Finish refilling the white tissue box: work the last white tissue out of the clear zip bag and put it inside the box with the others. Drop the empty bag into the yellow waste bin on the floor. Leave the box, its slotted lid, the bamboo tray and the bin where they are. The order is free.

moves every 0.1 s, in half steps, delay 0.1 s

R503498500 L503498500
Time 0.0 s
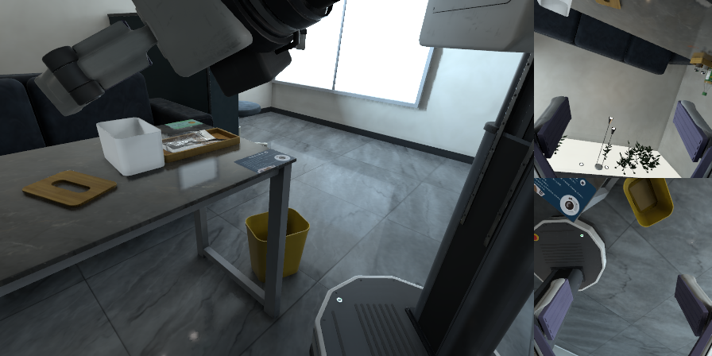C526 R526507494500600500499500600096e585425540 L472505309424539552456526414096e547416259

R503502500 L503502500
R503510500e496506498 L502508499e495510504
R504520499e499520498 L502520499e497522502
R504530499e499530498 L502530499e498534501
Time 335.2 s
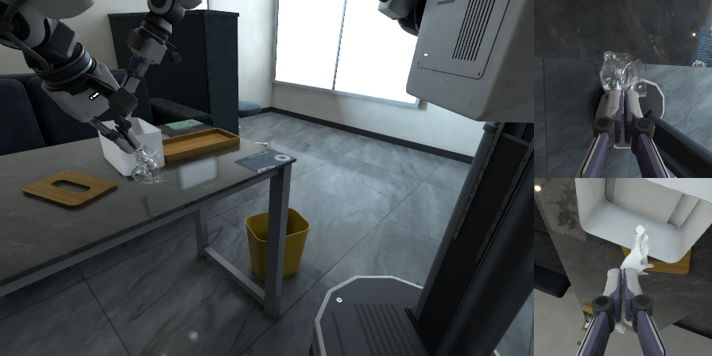C526 R412530444450585483576534445002e510448452 L442540365516586548555452568002e507463334

hold
hold
hold
hold
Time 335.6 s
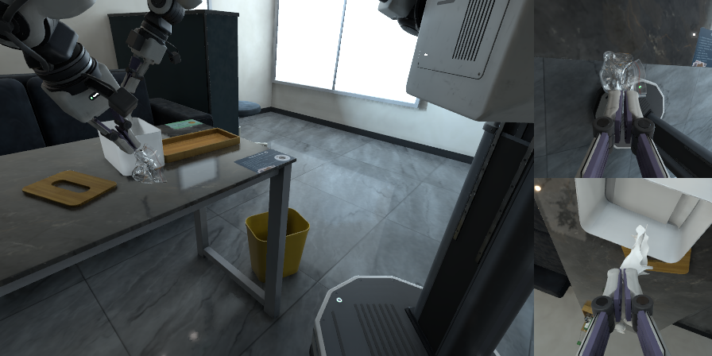C526 R412530444450585483576534445002e510448452 L442540365516586548555452568002e507463334

hold
hold
hold
hold
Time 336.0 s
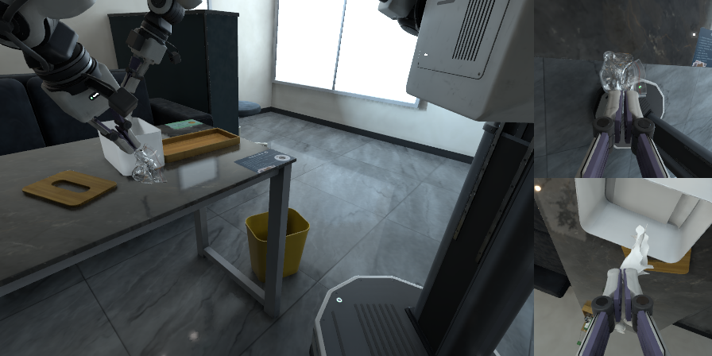C526 R412530444450585483576534445002e510448452 L442540365516586548555452568002e507463334

hold
hold
hold
hold
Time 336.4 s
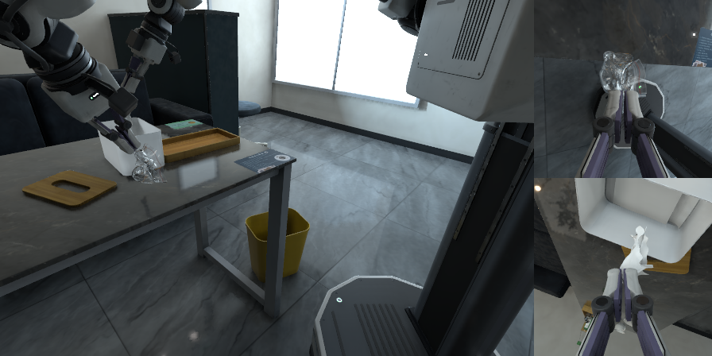C526 R412530444450585483576534445002e510448452 L442540365516586548555452568002e507463334

hold
hold
hold
hold
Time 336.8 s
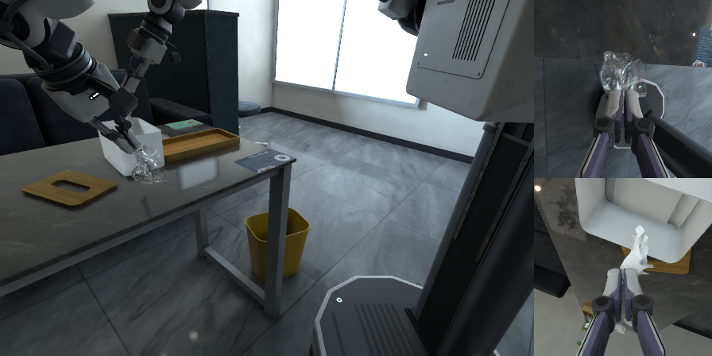C526 R412530444450585483576534445002e510448452 L442540365516586548555452568002e507463334

hold
hold
hold
hold
hold
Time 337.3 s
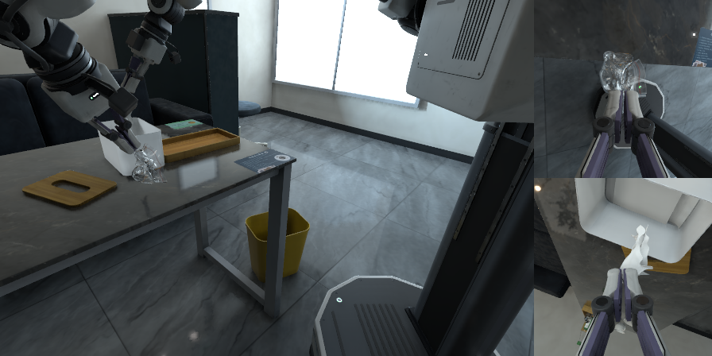C526 R412530444450585483576534445002e510448452 L442540365516586548555452568002e507463334

hold
hold
hold
hold
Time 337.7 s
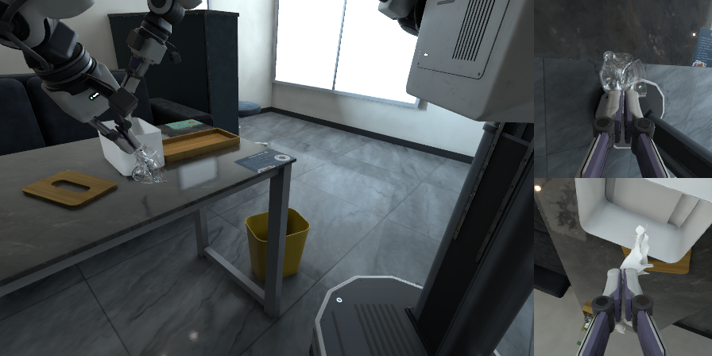C526 R412530444450585483576534445002e510448452 L442540365516586548555452568002e507463334

hold
hold
hold
R502528499497508500500
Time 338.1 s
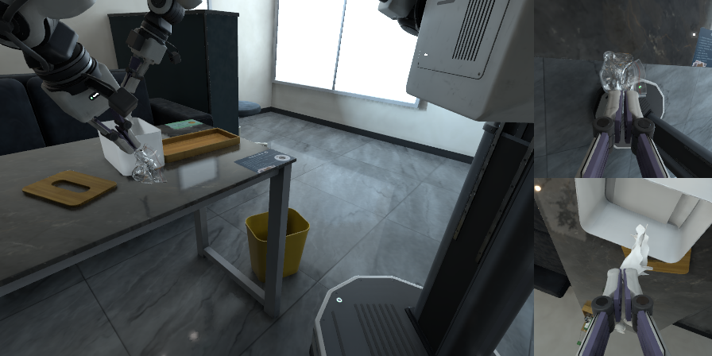C526 R412530444450585483576534445002e510448452 L442540365516586548555452568002e507463334

R500556497494514499500
R499576496493518498500
R498574497493518500500
R499572496493518500500
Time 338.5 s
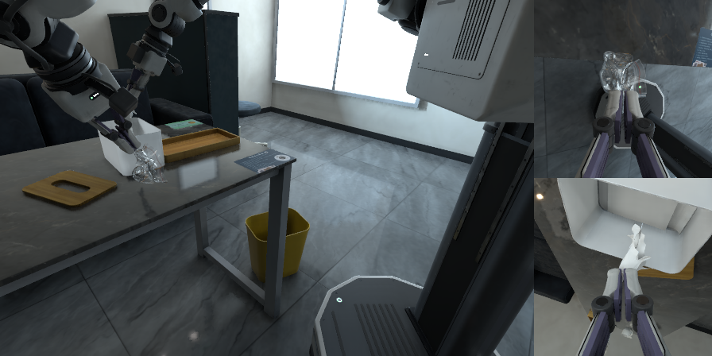C526 R411539443450585485572531439002e508454452 L442540365516586548555452568002e507463334

R500566497493518500500
R497558500
R494548505497506500500
R490540507
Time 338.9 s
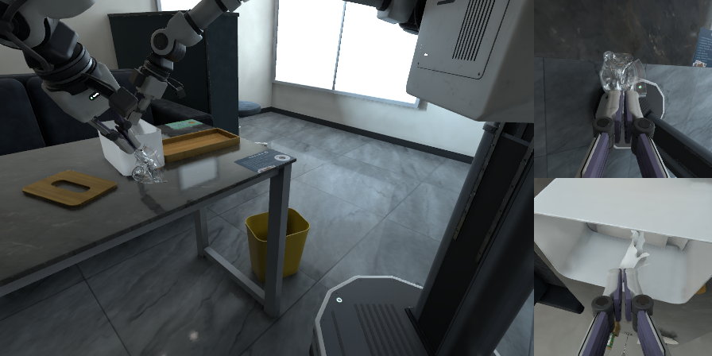C526 R410555443449585486565528430002e505468451 L442540365516586548556452568002e507463334

R489536508
R489534508
R489534508
R489534508
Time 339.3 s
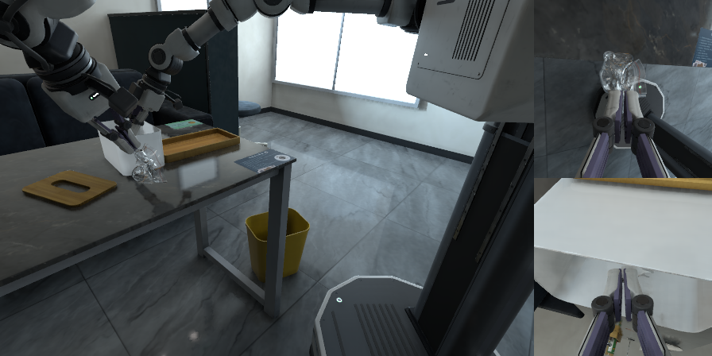C526 R407562444449585486565527429002e505477452 L442540365516586548555452568002e507463334

R492532509501500502512
R496518505
hold
hold
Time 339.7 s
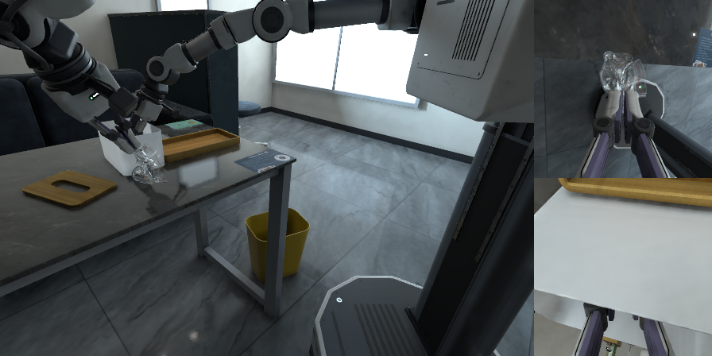C526 R404568446449585487565528429014e505490452 L442540365516586548555452568002e507463334

hold
R507496500
hold
hold
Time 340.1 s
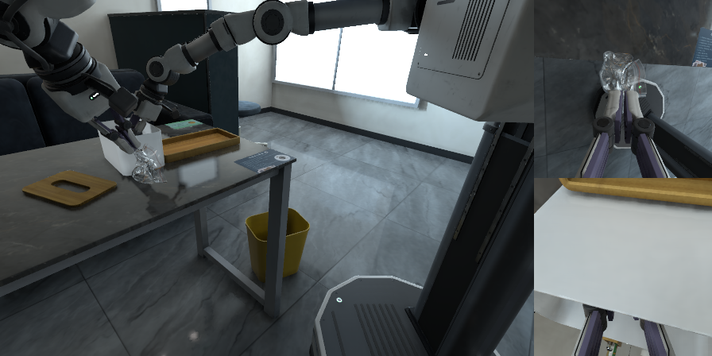C526 R404568446449585487565528429014e505491452 L442540365516586548555452568002e507463334

hold
hold
hold
R517472500
R527446500
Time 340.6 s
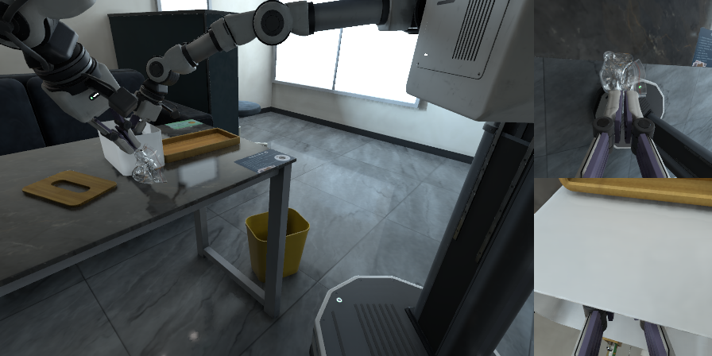C526 R404568446449585487565528429014e505491452 L442540365516586548555452568002e507463334

R532428499
R533428498499500498507 L506496501
R535428494494498499500 L506492511
R540426487490496500513 L504486522
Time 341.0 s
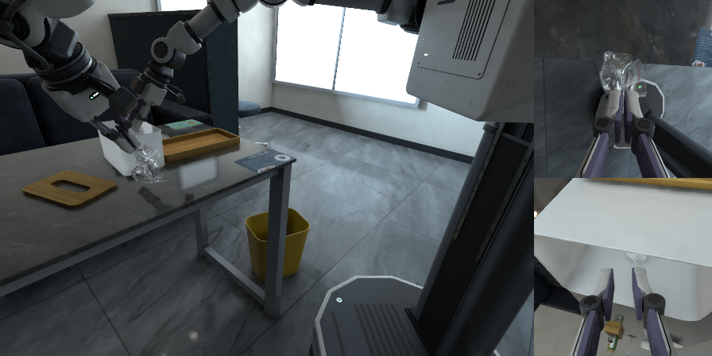C526 R409555446448584487564528429021e505470452 L442540365516586548555451568002e507463334

R548424481486494501500 L505482526
R555422473481492502511 L506480528
R558430464480490500500 L505480526
R561442454480490500508 L503482528
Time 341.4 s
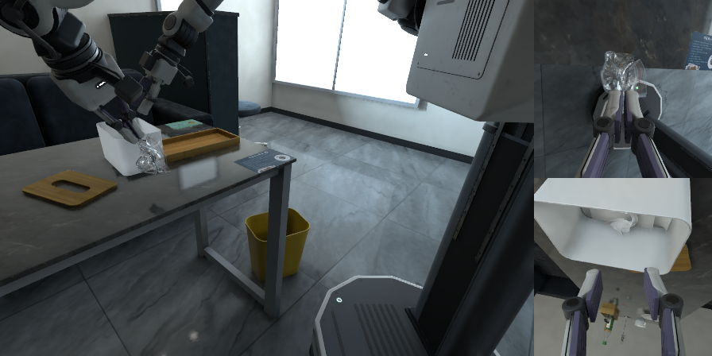C526 R420539441448581475567521429042e511445454 L443537371516586548555452568002e508461338

R564460442480490500500 L503482528
R565474433481492502507 L505484526
R566486425481492502500 L504482525
R567492419481492502507 L505482526
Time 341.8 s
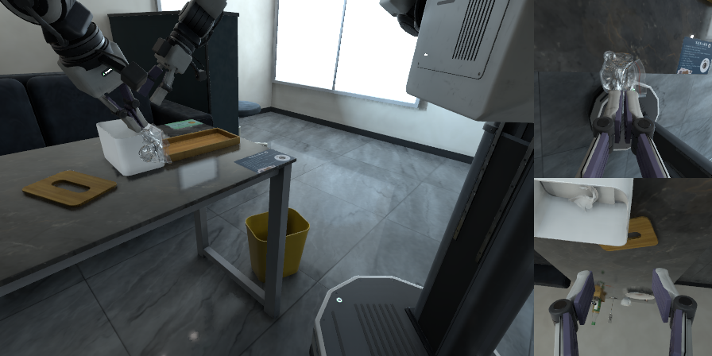C526 R430533431448577464570514430057e515436452 L442534376516586548555452568002e508461340

R569496415481490502500 L505482526
R569498415481490502507 L505484524
R569498418481492502500 L505488514
R569498418481492502508 L505494506
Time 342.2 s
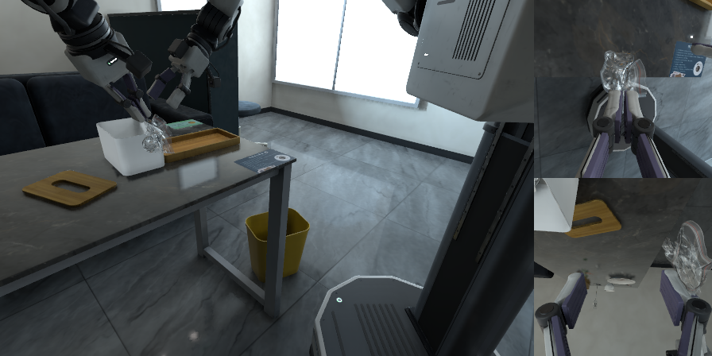C526 R443532415449572452573507432072e519431443 L442531381516586548556452568002e509461343

R566496418482492503500
R562498423482492503500 L504498499
R541498449487494502500
R520498477493496500500
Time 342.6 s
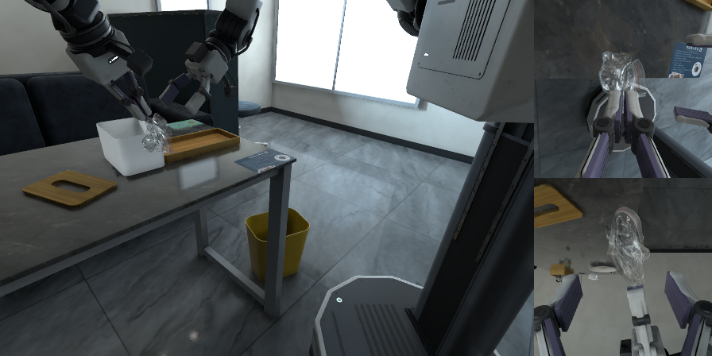C526 R456532399450565443576501435081e523428428 L443530381516586548556452568002e509460344

hold
hold
hold
R502498499
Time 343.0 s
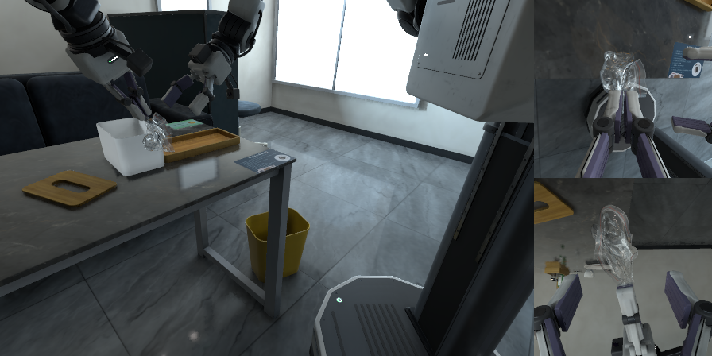C526 R456532399451564441577500436081e523429428 L442531381516586548555452568002e509460344

hold
R502496499 L507498500
hold
R502498499
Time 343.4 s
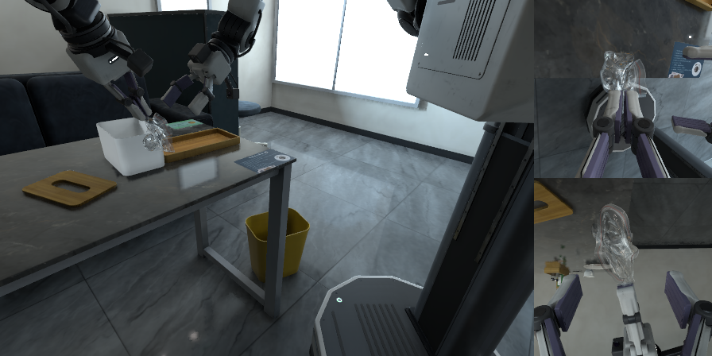C526 R456532399451564441577500436081e523429428 L443531381516586548555452568002e509460344

hold
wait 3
R502500499500500500497
R493508490
R484520482
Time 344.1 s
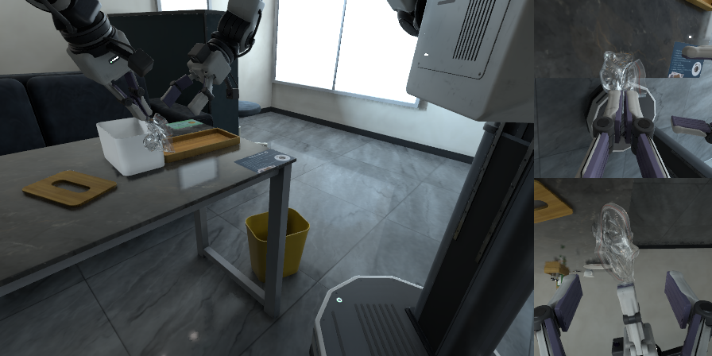C526 R456532398451564441577500436078e523429428 L443531381516586548555452568002e509460344

R479528476
R478528474500498500497
R478528477
R478526477
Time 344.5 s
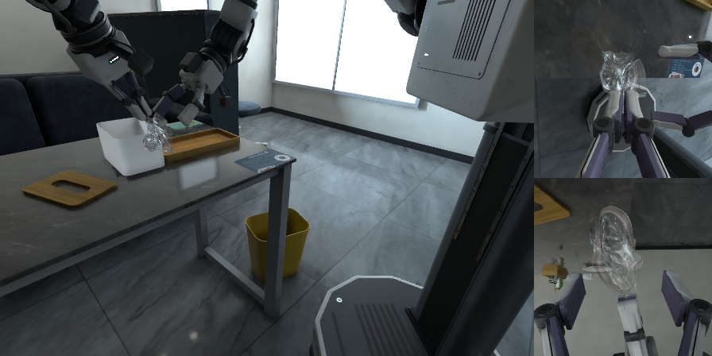C526 R451538394452564441577499437075e519436425 L443531381516586548555452568002e509460344

R478526477
R479524478
R488516487
R496506495501500502497
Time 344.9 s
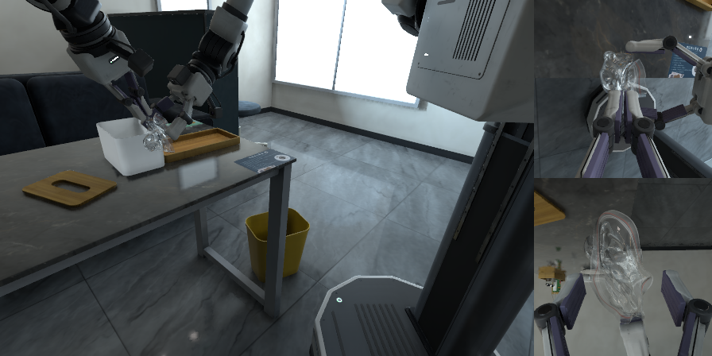C526 R446543389452564441578499437075e517443424 L443531381516586548555452568002e509460344

hold
R504498499500500500460
R504498499498500501460
R503498500498500501460
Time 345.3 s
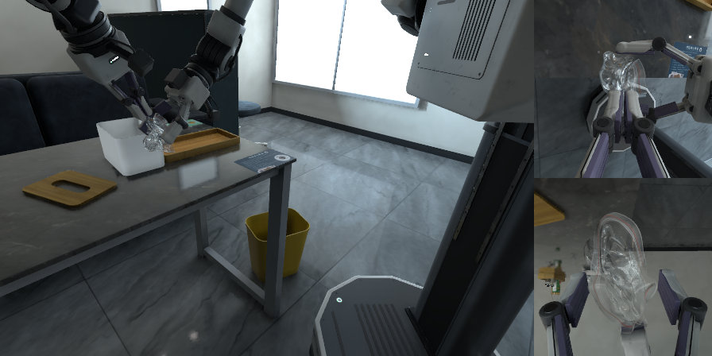C526 R446544389452565441578500437061e517443423 L443531381516586548555452568002e509460344

R501498502500500500490
R503498500500500500490
R503498500500500500490
R503498500500500500490
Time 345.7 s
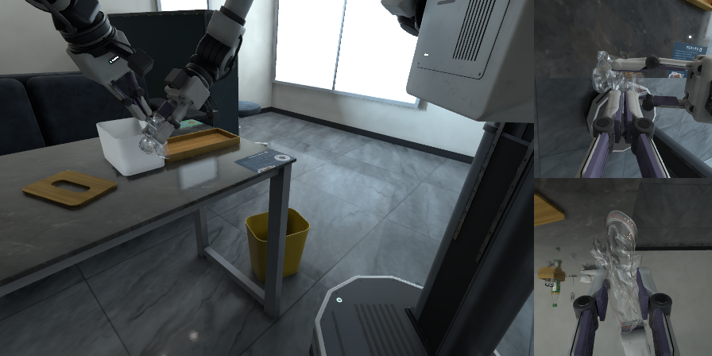C526 R446544389452564440578500437026e517443424 L443531381516586548555452568002e509460344

R503498500500500500493
R503498500500500500492
R503498500500500500492
hold
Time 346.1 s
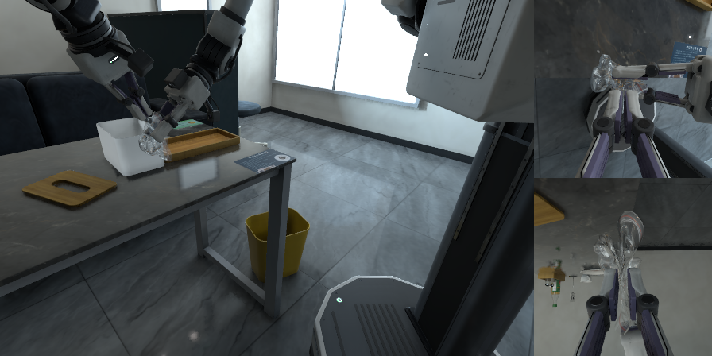C526 R446544389452564440578500437007e517443424 L443531381516586548555452568002e509460344

R503498500500500500495
hold
hold
R503500500
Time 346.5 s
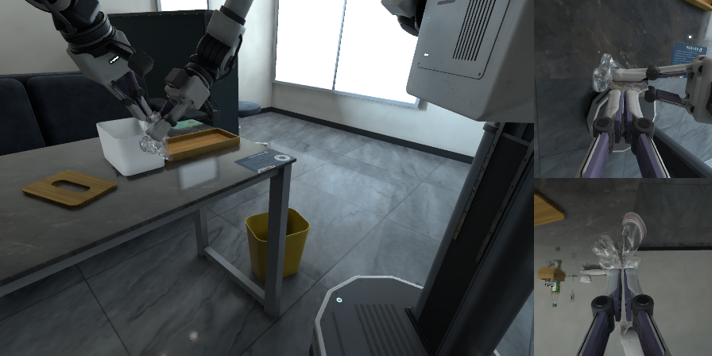C526 R446543389452564440578500437002e517443424 L443531381516586548555452568002e509460344

hold
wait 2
L504496499500500500523
hold
hold
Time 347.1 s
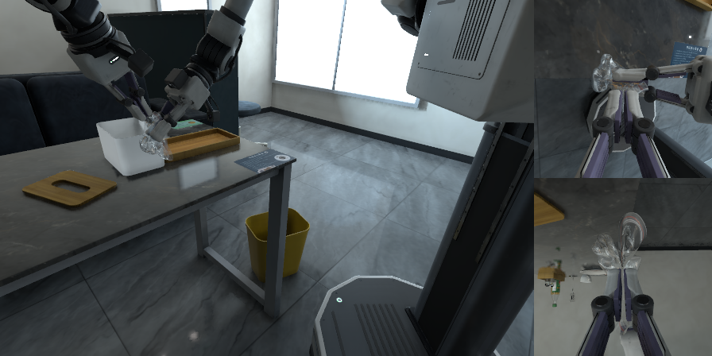C526 R446544389452564440578500437002e517443424 L443531381516586548555452568006e509460344

hold
L504488495500500500508
L500470483
R496490521501506502500 L500456473500500500507
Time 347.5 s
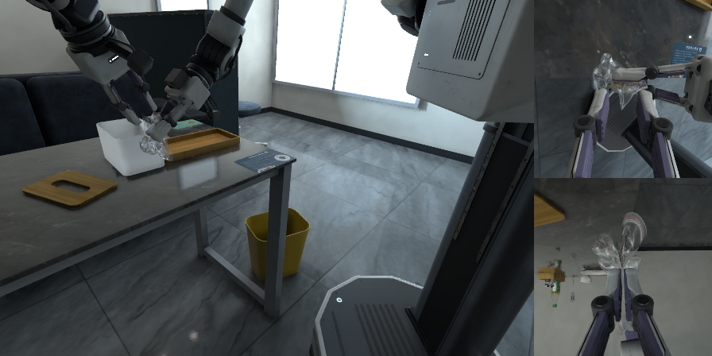C526 R446544389452564440578500437002e517443424 L443530381516586548555451568033e509460343

R481478562504514502500 L502450463
R472468596505520504500 L513456455500500500505
R470466610505522504500 L527466447
R473468613504524502500 L541474434500502500504
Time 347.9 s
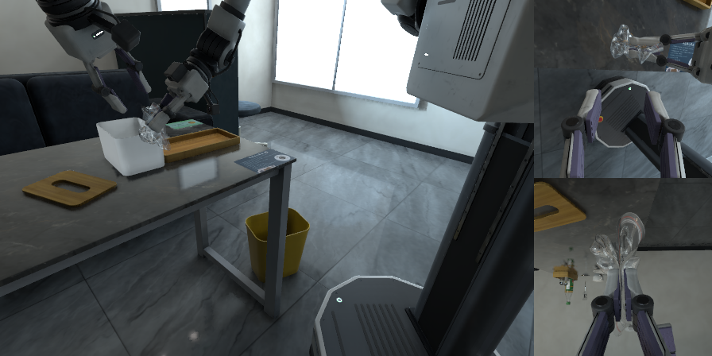C526 R442540399447565445573502431002e516439430 L442521374516586548555451568046e510453340

R476468614502524503500 L549478425
R478470614501524502500 L553478420499500498505
R484472615501524502500 L553478420
R486474618498524501500 L551478419497500500505
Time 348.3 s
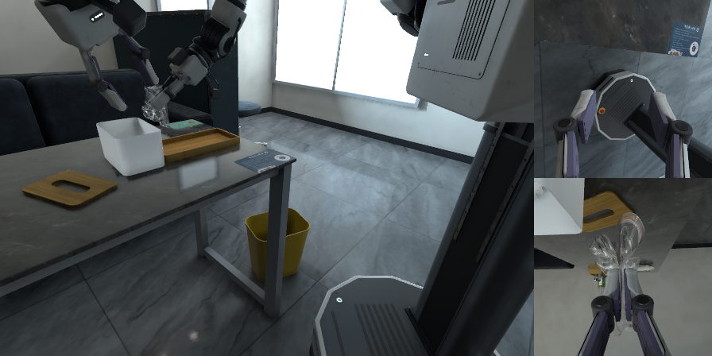C526 R436534424437564456560503420002e517433451 L452516358516586549555451568055e517435329

R492478616498524501500 L551480419
R495484619497524500500 L542484436499502498500
R499486618497524500500 L525490466
R503492620496524501500
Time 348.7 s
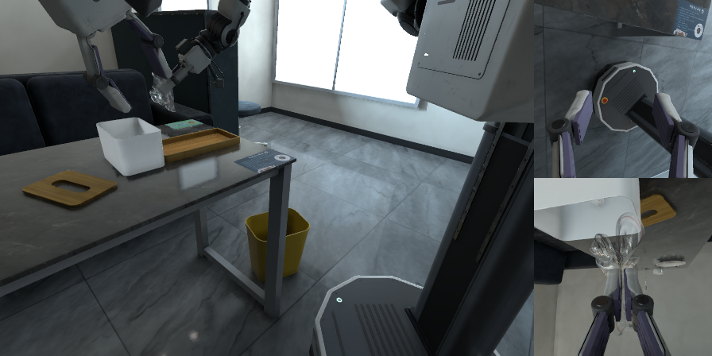C526 R435530448431563465547502411002e520432469 L460513344516586549555451567060e522427320

R509498621494526499500
R515502619493524500500 L501500502
R520506616493524500500
R524512615493524500500
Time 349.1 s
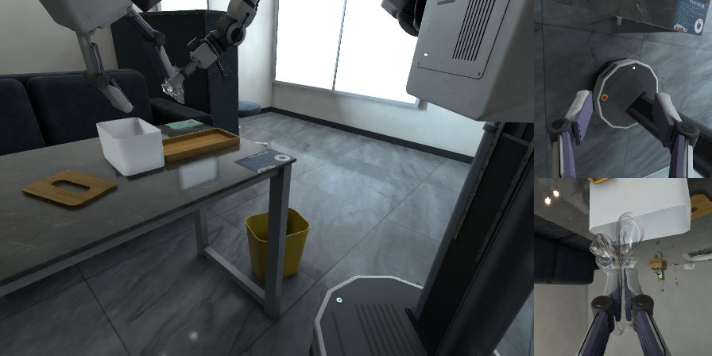C526 R436530472426562473532497405002e526434489 L461513344517586548555451568060e522428320

R527518612493524498500
R530524610493524498500
R535528606492522499500
R541536604492522499500
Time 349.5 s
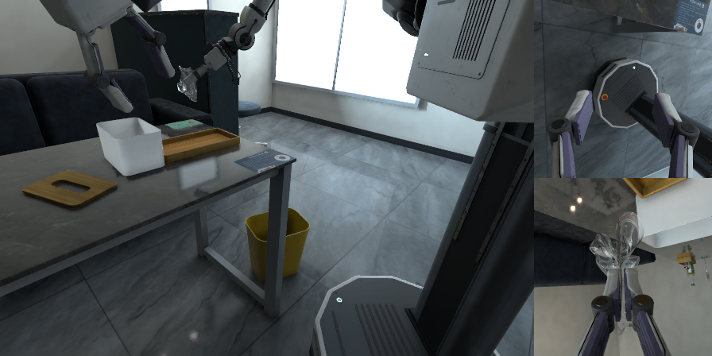C526 R440533491423561480519492402002e531438502 L461513344517586548556451568060e522428320

R547540602493522498500
R551544597493522498500
R553546593493522498500
R555550586493522498500
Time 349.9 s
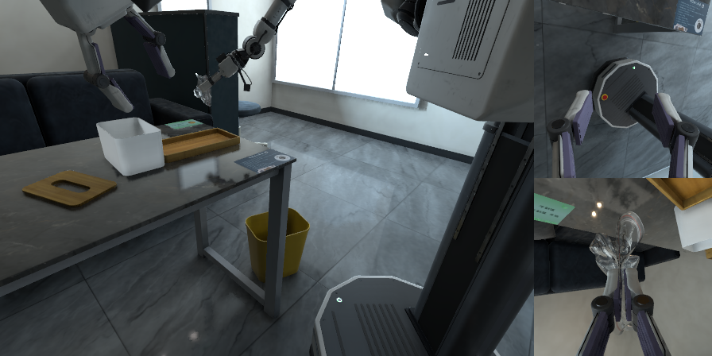C526 R449542512422561488504486401002e541446517 L461513344517586548555451568060e521428320

R558554584495520496500
R563558577496518495500
R568560577496518495500
R570560570496518495500
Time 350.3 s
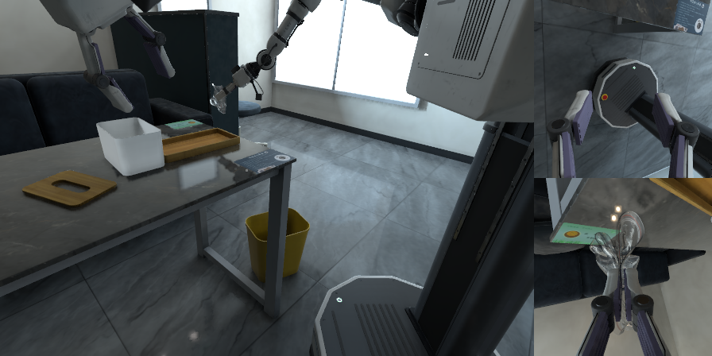C526 R460553529422562496491482402002e550456528 L461513344517586548555451568060e521428320

R572562566498518494500
R577562562501518494500
R579562558501516494500
R582564556502514493500
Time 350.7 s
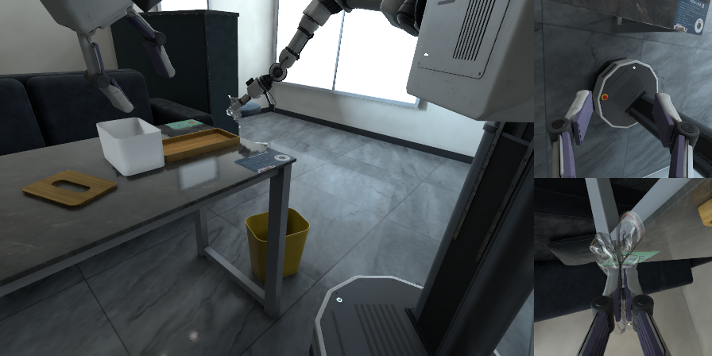C526 R474566543424565504479480404002e560465536 L461513344517586548555451568060e521428320

R584564552501514492500
R586564548503512490500
R587562542506510491500
R592562539509508488500
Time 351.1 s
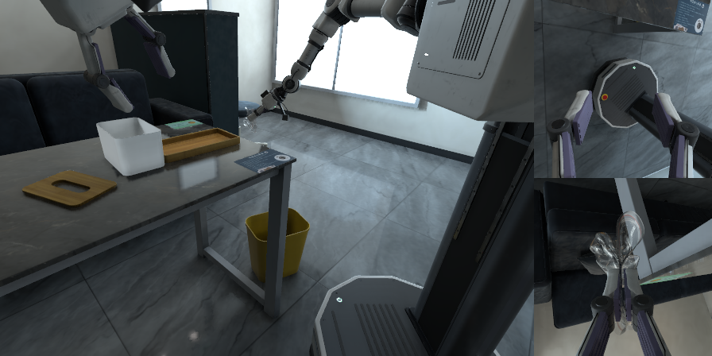C526 R493581555428569512469483407002e569475541 L461513344517586548555451568060e521428320

R594562532510506487500
R595564523512500483500
R593568510513494480500
R584572489513484478500
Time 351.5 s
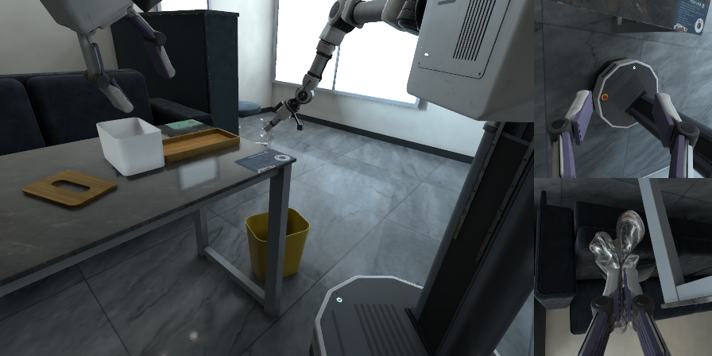C526 R509593561434573518465491407002e572479542 L461513344517586548555451568060e521428320

R572576463512476479500
R556578438509470478500
R543574417502468479500
R533570408497468480500
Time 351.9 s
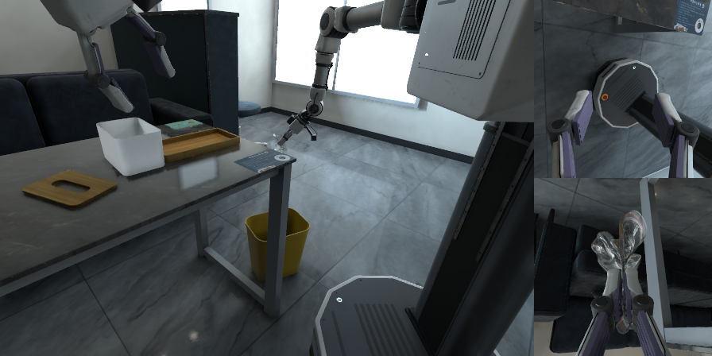C526 R524610553443581513482503402002e558489536 L461513344517586548556452568060e521428320

R529564403494470485500 L503498498
R524548422494478489500
R513524455
hold
